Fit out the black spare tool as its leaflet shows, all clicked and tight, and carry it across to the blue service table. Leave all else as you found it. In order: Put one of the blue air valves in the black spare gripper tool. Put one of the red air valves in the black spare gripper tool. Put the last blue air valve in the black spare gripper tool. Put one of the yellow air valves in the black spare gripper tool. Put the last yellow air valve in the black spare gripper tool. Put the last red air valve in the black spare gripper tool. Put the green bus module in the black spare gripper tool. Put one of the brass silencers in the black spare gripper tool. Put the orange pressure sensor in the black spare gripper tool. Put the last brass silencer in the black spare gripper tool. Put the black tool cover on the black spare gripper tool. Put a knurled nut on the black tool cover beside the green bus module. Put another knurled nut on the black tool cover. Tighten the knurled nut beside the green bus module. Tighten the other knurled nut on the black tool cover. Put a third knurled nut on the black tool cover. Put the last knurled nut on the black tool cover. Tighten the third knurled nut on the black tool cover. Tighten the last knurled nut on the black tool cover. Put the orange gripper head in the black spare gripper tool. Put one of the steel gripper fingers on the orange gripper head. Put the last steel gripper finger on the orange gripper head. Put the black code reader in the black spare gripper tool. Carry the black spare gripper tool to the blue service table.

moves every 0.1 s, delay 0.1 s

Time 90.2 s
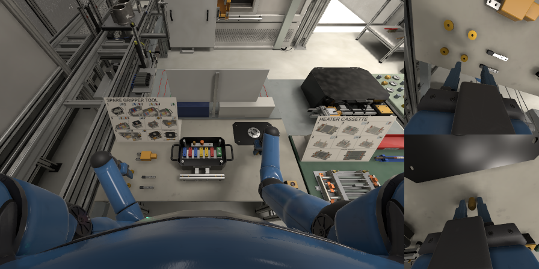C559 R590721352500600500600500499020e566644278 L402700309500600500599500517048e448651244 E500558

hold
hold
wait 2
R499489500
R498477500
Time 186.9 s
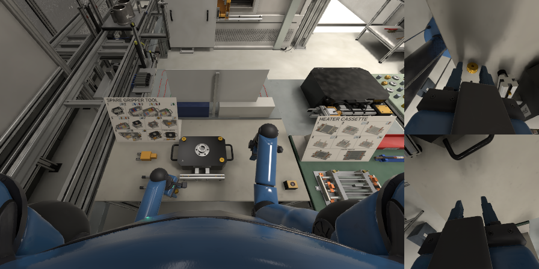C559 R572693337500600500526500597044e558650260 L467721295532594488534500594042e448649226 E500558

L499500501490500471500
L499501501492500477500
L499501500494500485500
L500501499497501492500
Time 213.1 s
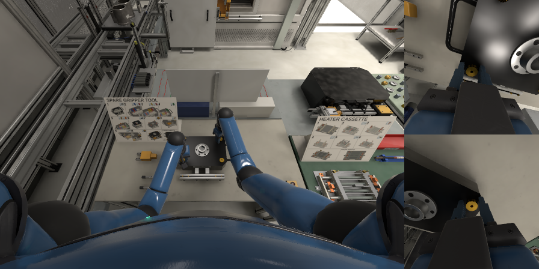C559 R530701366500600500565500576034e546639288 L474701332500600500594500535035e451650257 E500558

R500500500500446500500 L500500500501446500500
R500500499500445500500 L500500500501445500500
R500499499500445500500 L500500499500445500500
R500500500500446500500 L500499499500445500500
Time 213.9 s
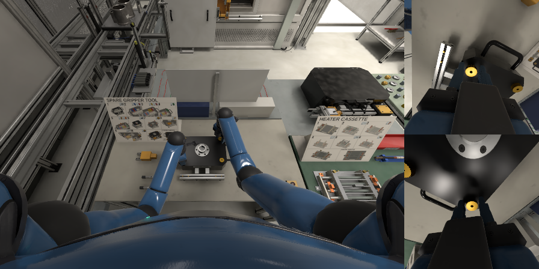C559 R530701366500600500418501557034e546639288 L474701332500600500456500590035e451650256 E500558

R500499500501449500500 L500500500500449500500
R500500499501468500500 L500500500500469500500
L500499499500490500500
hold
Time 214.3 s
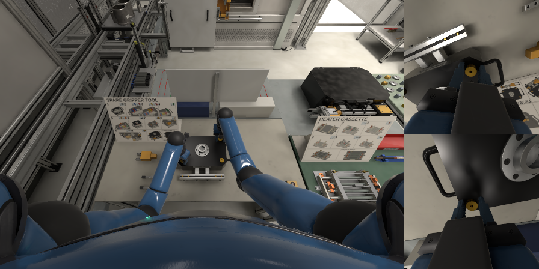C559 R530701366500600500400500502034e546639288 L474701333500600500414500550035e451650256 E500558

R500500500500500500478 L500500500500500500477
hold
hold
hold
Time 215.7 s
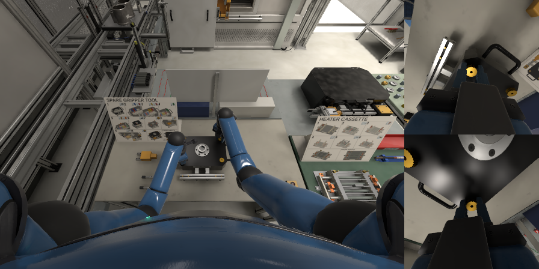C559 R530701366500600500437500577025e546639288 L475701332500600500482500598025e451650256 E500558

R500499500500555500500 L500500499500555500500
R500499500500554500500 L500500499500554500500
R500499500500554500500 L500500499500554500500
R500499500500555500500 L500500499500555500500
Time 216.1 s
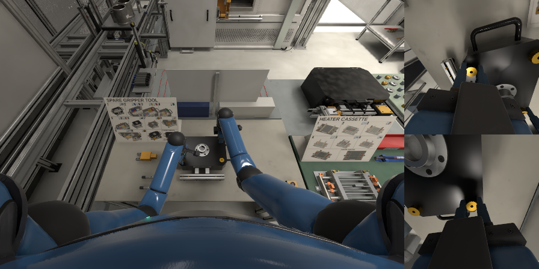C559 R530701366500600500504500600025e546639288 L475701332500600500552500586025e451650256 E500558

R501499500500555500500 L500500499500555500500
R500499499500555500500 L500500499500555500500
R500499499500555500500 L500500499500555500500
R500499499500554500500 L499500499500554500500
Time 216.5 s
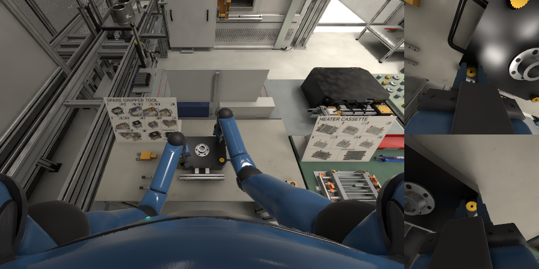C559 R530701366500600500577500564025e546639288 L475701332500600500598500519025e451650256 E500558

R500499499499554500500 L499500499500554500500
R500499499499554500500 L499500499500554500500
R500499499500555500500 L499500499500555501500
R500499499500555500500 L499500499500555501500
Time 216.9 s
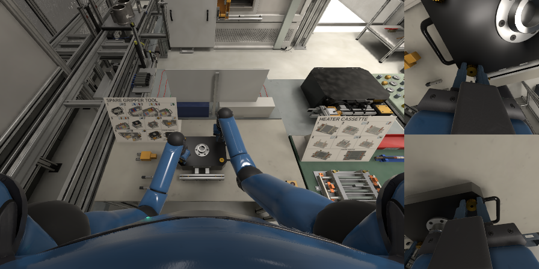C559 R530701366500600500599500487025e546639288 L475701332500600500580500440025e451650256 E500558

R500499499500554500500 L499500499500554501500
R500499499500555500500 L499500499500554501500
R500499499500555500500 L499500499500555501500
R500499499500554500500 L499500499500555500500
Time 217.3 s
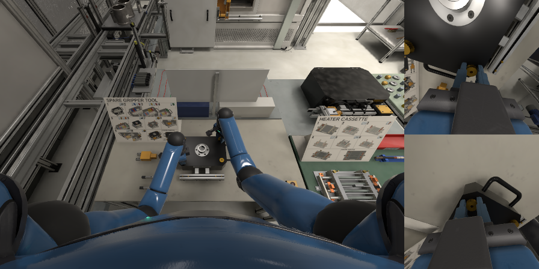C559 R530701366500600500547500412025e546639288 L475701332500600500500500400025e451650256 E500558

R500499500500555500500 L499500500500555500500
R500499500500555500500 L499500500500554501500
R500499500500555500500 L499500500500554501500
R500499500500554500500 L499500500500555500500
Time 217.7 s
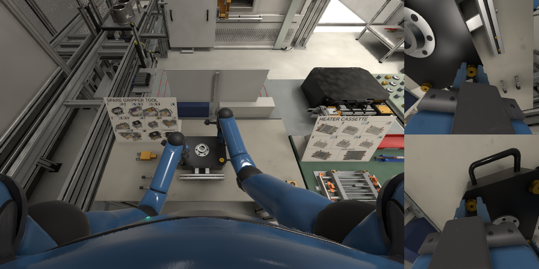C559 R530701366500600500477500403025e546639288 L475701332500600500433500426025e451650256 E500558

R500499500500554500500 L499500500500555500500
R500499500500551500510 L499500500500551500510
R500499500500531500509 L499500500500531500509
R500499500500511500500 L499500500500510500500
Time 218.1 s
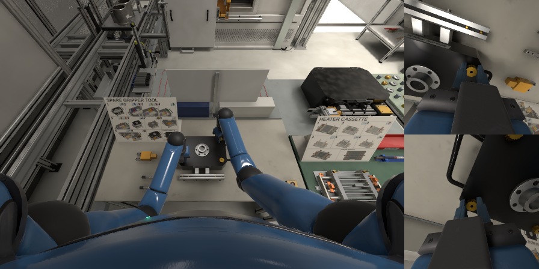C559 R530701366500600500413500450025e546639288 L475701332500600500400500498025e451650256 E500558

hold
L500499500500500500500
hold
hold
hold
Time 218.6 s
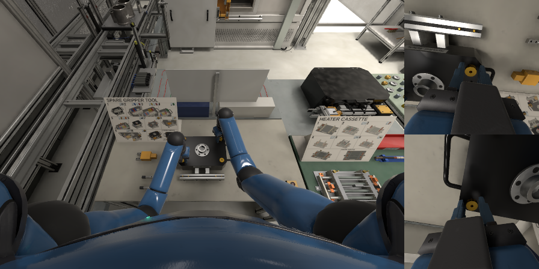C559 R530701366500600500409500459034e546639288 L474701332500600500400500507034e451650256 E500558

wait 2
R500500500500477500500 L500500500500477500500
R500500500500453500500 L500500500500454500500
R500500500500446500500 L500500500500446500500
R500500499500446500500 L500500499500445500500
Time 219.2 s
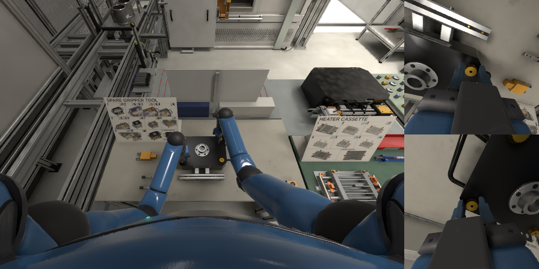C559 R530701366500600500429500430034e546639288 L474701332500600500404500473034e451650256 E500558

R500499499500446500500 L500500499500446500500
R500499500500445500500 L500499500500446500500
R500500500500445500500 L500499500500445500500
R500500500500446500500 L500500500500445500500
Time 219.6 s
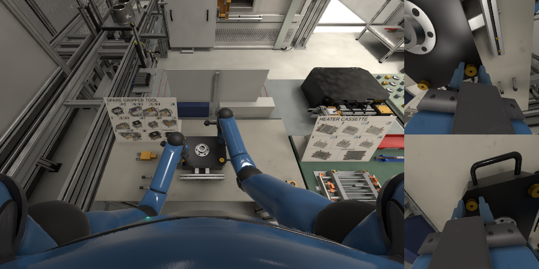C559 R530701366500600500504500400034e546639288 L474701332500600500455500411034e451650256 E500558

R500500500500446500500 L500500500500446500500
R500500500500445500500 L500500500500446500500
R500499500500445500500 L500500499500446500500
R500499499500446500500 L500500499500446500500
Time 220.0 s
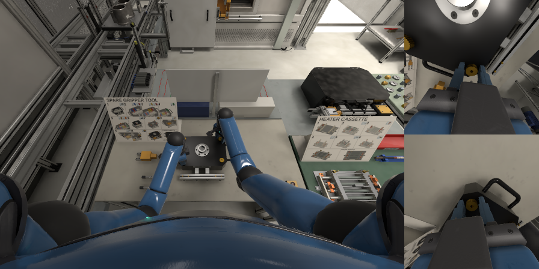C559 R530701366500600500577500436034e546639288 L474701332500600500536500407034e451650256 E500558

R500500499500446500500 L500499500500445500500
R500500500500445500500 L500499500500445500500
R500500500500445500500 L500500500500446500500
R500500500500446500500 L500500500500446500500
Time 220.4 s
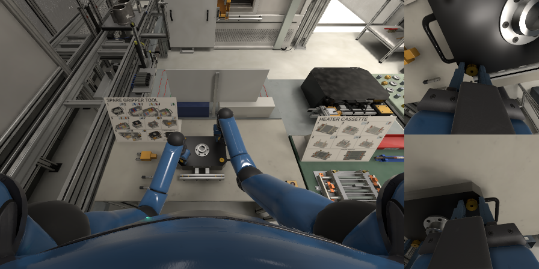C559 R530701366500600500599500513034e546639288 L474701332500600500593500464034e451650256 E500558

R500500500500446500500 L500500500500445500500
R500499500500445500500 L500499500500445500500
R500499500500445500500 L500499500500446500500
R500499500500446500500 L500500500500446500500
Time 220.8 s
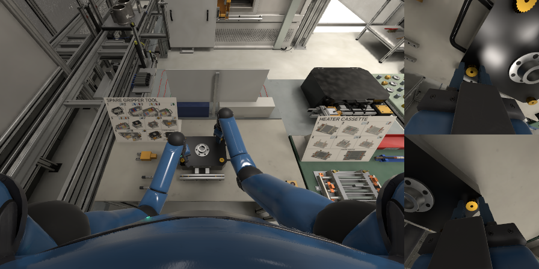C559 R530701366500600500557500582034e546639288 L474701332499600500589500545034e451650256 E500558

R500500500500446500500 L500500499500445500500
R500500500500445500500 L500500500501445500500
R500500500501445500500 L500500500501446500500
R500499499501446500500 L500500500500446500500
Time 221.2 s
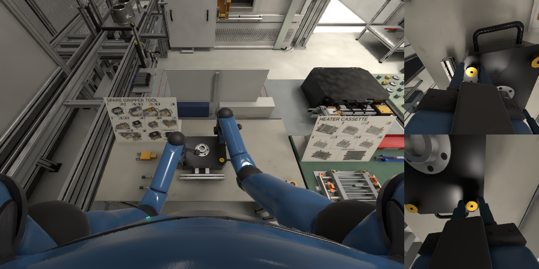C559 R530701366500600499477501597034e546639288 L474701332500600500527500596034e451650256 E500558

R500499499500446500500 L500499499500445500500
R500500500500445500500 L500499499501445500500
R500500500500445500500 L500500500501446500500
R500500500500449500500 L500500500500450500500
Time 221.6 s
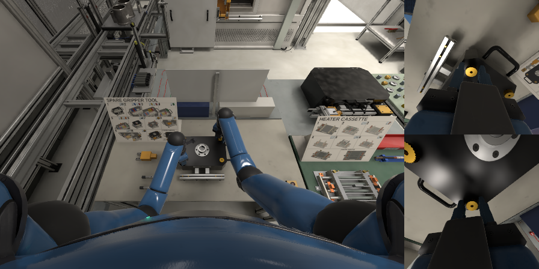C559 R530701366500600500413500549034e546639288 L474701332500600500447500585034e451650256 E500558

R500500500500469500500 L500500500500469500500
L500500500500489500500
R500499500500499500500
R500499499500500500478 L500499500500500500478
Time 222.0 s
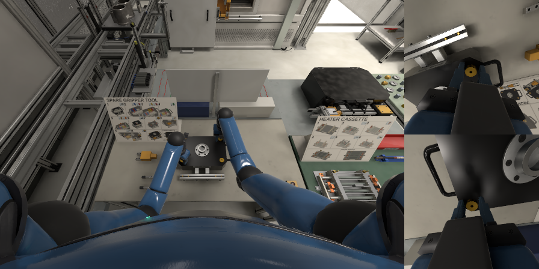C559 R530701366500600500400500502034e546639288 L474701332500600500413500550034e451650256 E500558

hold
hold
R500500500
L500500500
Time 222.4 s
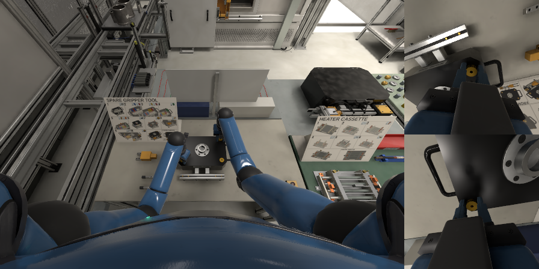C559 R530701366500600500400500502026e546639288 L475701332500600500413500550025e451650256 E500558

hold
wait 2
R500500500500523500500 L500500500500523500500
R500500500500546500500 L500500500500546500500
R500500500500554500500 L500500500500554500500
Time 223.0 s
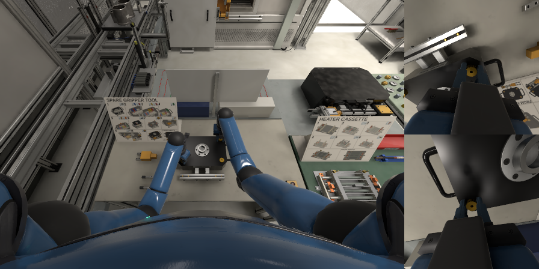C559 R530701366500600500401500516025e546639288 L475701332500600500421500562025e451650257 E500558

R500500500500554500500 L500500500500554500500
R500500500500554500500 L500500500500555500500
R501500500500555500500 L500500500500555500500
R501500500500555500500 L500500499500555500500
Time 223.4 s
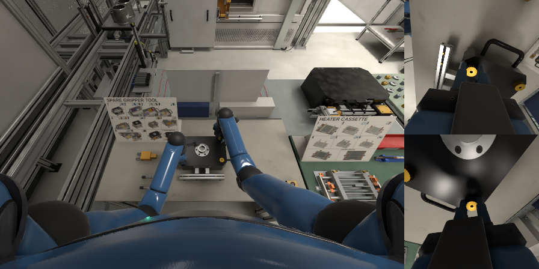C559 R530701366500600500445500583025e546639288 L475701332500600500492500600025e451650256 E500558

R501500500500555500500 L500500499500554500500
R501500500500555500500 L500500499500554500500
R501500500500554500500 L500500499500555500500
R501500499500554500500 L500500499500555500500
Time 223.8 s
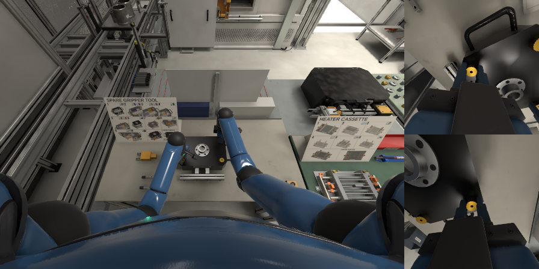C559 R530701366500600500525500597025e546639288 L475701332500600500568500573025e451650256 E500558

R501500499500555500500 L500500499500555500500
R501500499499555500500 L499500499500554500500
R501500499499554500500 L499500499500554500500
R500500499500554500500 L499500499500555501500
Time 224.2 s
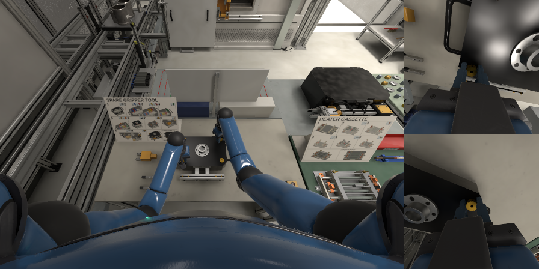C559 R530701366500600500588500547025e546639288 L475701332500600500600500498025e451650256 E500558

R500500499500555500500 L499500499500555501500
R500500499500555500500 L499500499500554501500
R500500499500555500500 L499500499500554501500
R500500499500555500500 L499500499500555501500
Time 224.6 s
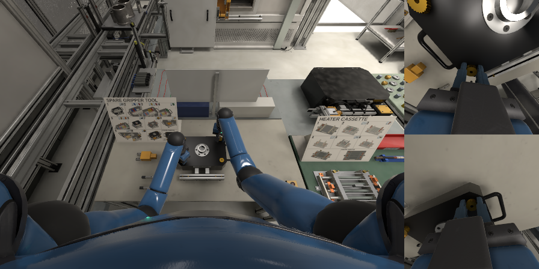C559 R530701366500600500590500457025e546639288 L475701332500600500558500418025e451650256 E500558

R500500499500554500500 L499500499500555501500
R500500499500554500500 L499500499500554501500
R500500499500555500500 L499500499500554501500
R500500499500555500500 L499500499500555500500
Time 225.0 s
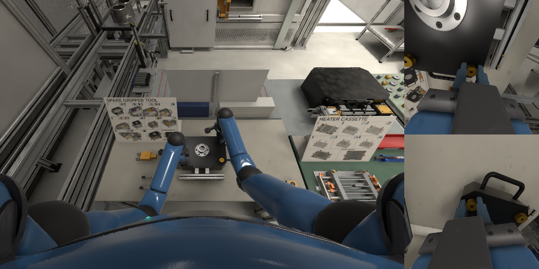C559 R530701366500600500538500408025e546639288 L475701332500600500489500401025e451650256 E500558

R500500499500554500500 L499500500500555500500
R500500500500554500500 L499500500500555500500
R500500500500555500500 L499500500500555500500
R500500500500555500500 L499500500500554500500
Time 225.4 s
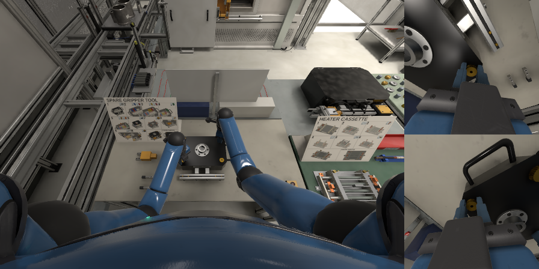C559 R530701366500600500458500409025e546639288 L475701332500600500419500442025e451650256 E500558

R500500500500551500510 L499500500500550500510
R500500500500531500509 L499500500500532500509
R500500500500511500500
hold
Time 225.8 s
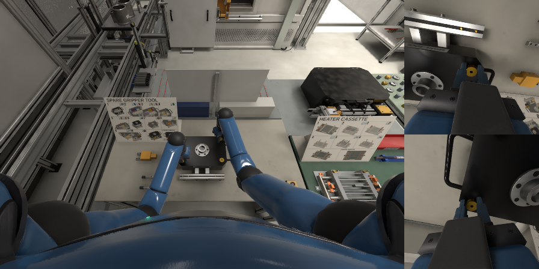C559 R530701366500600500410500457025e546639288 L475701332500600500400500506029e451650256 E500558

hold
hold
hold
hold
R500500500500476500500 L500500500500477500500
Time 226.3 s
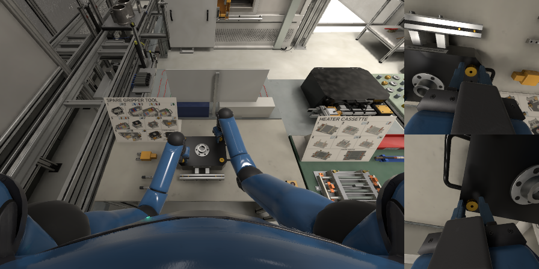C559 R530701366500600500409500458034e546639288 L475701332500600500400500507034e451650256 E500558

R500500500500453500500 L500500500500454500500
R500499500500446500500 L500499500500447500500
R499499500500446500500 L500499500500446500500
R499500500500446500500 L500500500500446500500
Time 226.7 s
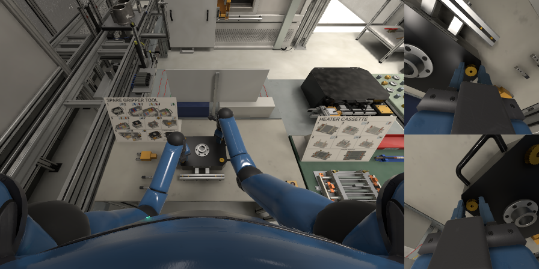C559 R530701366500600500454500411034e546639288 L475701332500600500416500445034e451650256 E500558

R500500500500445500500 L500500499500446500500
R500500499500445500500 L500500499500446501500
R500500499500446501500 L500500500500446501500
R500500500500446500500 L500500500500446500500
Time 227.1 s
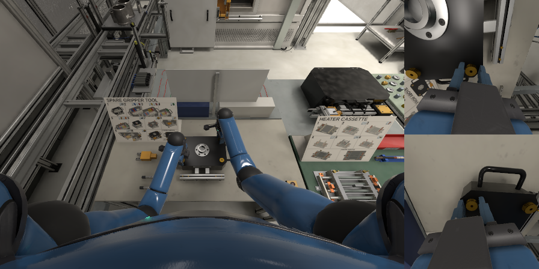C559 R530701366500600500535500406034e546639288 L475701332500600500483500401034e451650256 E500558

R501499500500445500500 L500500500500445500500
R500499500500445500500 L500499500500445500500
R500500500500450500500 L500499500500446500500
R500500500500469500500 L500500500500446500500
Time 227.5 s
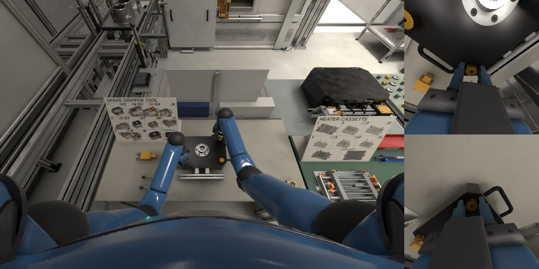C559 R530701366500600500593500462034e546639288 L475701332500600500562500422034e451650256 E500558

R500500500500489500500 L500500500500446500500
L500500500501446500500
L500500499501450500500
L500500499500469500500
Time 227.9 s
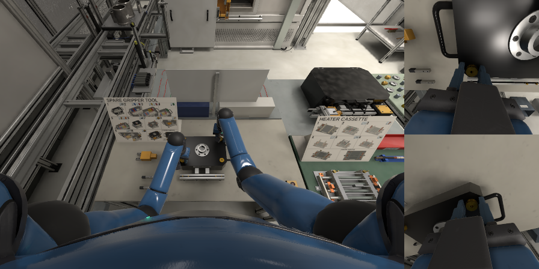C559 R530701366500600500598500480034e546639288 L475702332500600500600500500034e451650256 E500558

L500499500500489500500
hold
R500499500500500500478 L500500500500500500478
hold
hold
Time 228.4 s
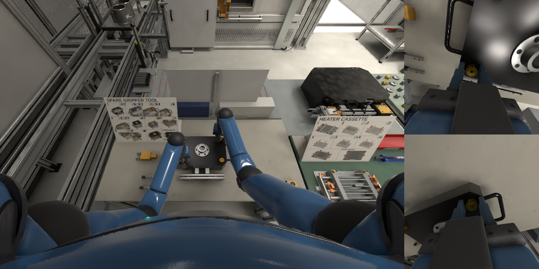C559 R530701366500600500598500480034e546639288 L475701332500600500599500510034e451650256 E500558

hold
hold
hold
hold
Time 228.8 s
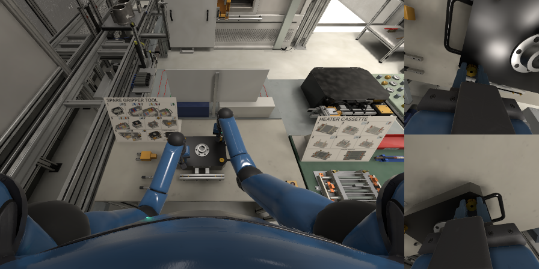C559 R530701366500600500598500480025e546639288 L475701332500600500599500510025e451650256 E500558

hold
R500500499500523500500 L499499499500523500500
R500500499500546500500 L499499499500546500500
R500500499500553500500 L499499499500553500500
R500500499500553500500 L499499499500554500500
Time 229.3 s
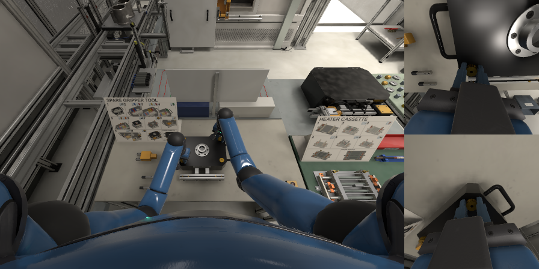C559 R530701366500600500580500440025e546639287 L475701332500600500594500467025e451650256 E500558

R500500499500554500500 L499499499500555500500
R500500500500554500500 L499499499500555501500
R500500500500554500500 L499499499500554501500
R500500500500554500500 L499499499500554501500
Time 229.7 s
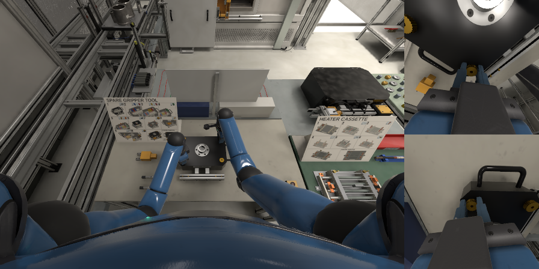C559 R530701366500600500510500401025e546639288 L475702332500600500540500408025e451650256 E500558

R500500500500554500500 L499499499500555501500
R500500500500555500500 L499499499500555501500
R500500500500556500500 L499499499500554501500
R500500500500552500500 L499499499500552500500
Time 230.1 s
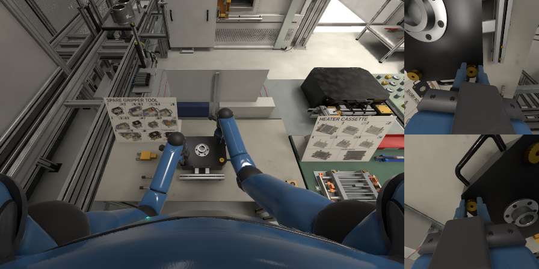C559 R530701366500600500427500431026e546639288 L475702332500600500452500412025e451650256 E500558

R500500500500532500500 L499499499500540500500
R500499500500512500500 L500499499500527500500
L500499499500521500500
L500499499500519500500
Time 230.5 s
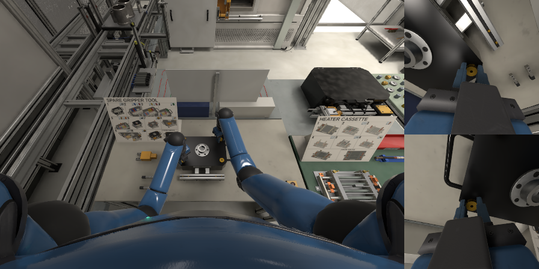C559 R530701366500600500411500454025e546639288 L475701332500600500420500440025e451650256 E500558

L500500499500519501500
L500500499500520501500
L500500499500520500500
L499499499499519500500
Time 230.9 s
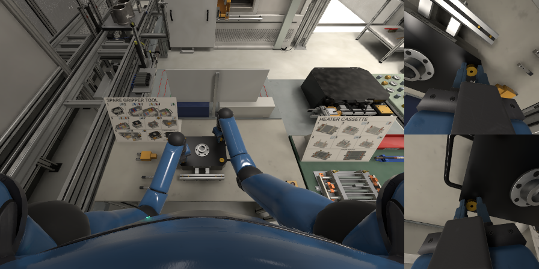C559 R530701366500600500411500454025e546639288 L475702333500600500407500464025e451650256 E500558

L499499499499519500500
L500500499500520500500
L500500499500520500500
L499500499500518500500
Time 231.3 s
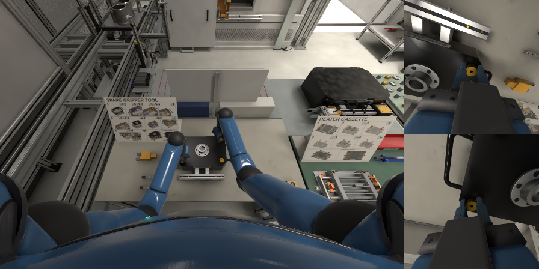C559 R530701366500600500411500454025e546639288 L475702332500600500400500491025e451650256 E500558

L499500499500510500500
hold
L499499499500501500500
hold
